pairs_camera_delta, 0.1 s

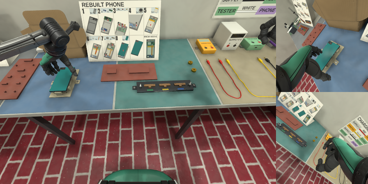R 358 -113 337, 0 61 79, -17 -78 60, 24, tips 17 20 106, 16 73 108, 6 44 74, -10 40 66, -21 39 59. L -327 -91 560, 7 62 78, 94 22 -26, 90, tips 15 6 124, 21 -99 126, 4 -99 125, -12 -100 121, -27 -97 106. Base. Head 0 45. Camera 492, 0 -60 -80

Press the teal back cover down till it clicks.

R: position x=+0 y=+0 z=+0 grip=-1 thumb thumb_x=+0 thumb_y=+0 thumb_z=+0 index index_x=+0 index_y=+1 index_z=+0 middle middle_x=+0 middle_y=+0 middle_z=+0 ring ring_x=+0 ring_y=+0 ring_z=+0 little little_x=+0 little_y=+0 little_z=+0 | L: position x=+7 y=+7 z=-51 rotation rx=-0.2 ry=+0.0 rz=+0.0 grip=-1 thumb thumb_x=+0 thumb_y=+0 thumb_z=+0 middle middle_x=+0 middle_y=+0 middle_z=+0 ring ring_x=+0 ring_y=+0 ring_z=+0 little little_x=+0 little_y=-2 little_z=-1 | head pan=+0.0 tilt=-0.1
